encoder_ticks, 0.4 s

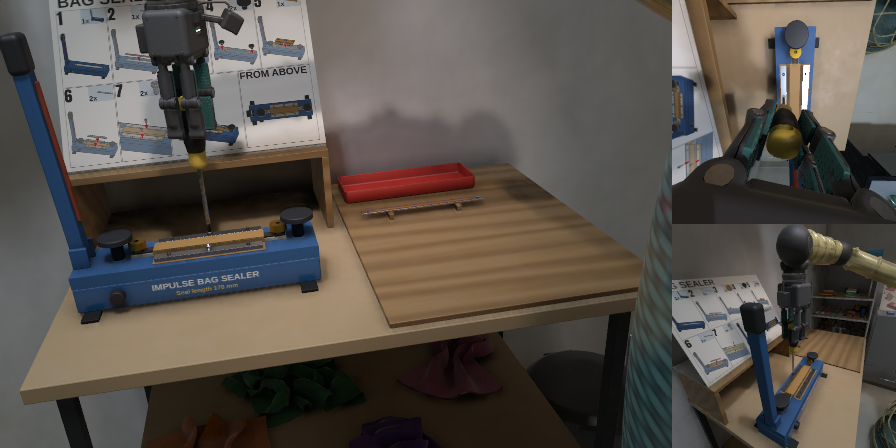R joints 116 25 73 85 -67 -87 -160, 815 -37 239, 2 -1 -100, -58 82 -2, 31. Torso joints 533. Base. Camera 80 422 435, 66 -64 -40, -72 -69 -7
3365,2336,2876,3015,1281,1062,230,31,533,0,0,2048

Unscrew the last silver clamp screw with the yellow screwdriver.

3380,2326,2864,2997,1304,1054,345,0,534,0,0,2048
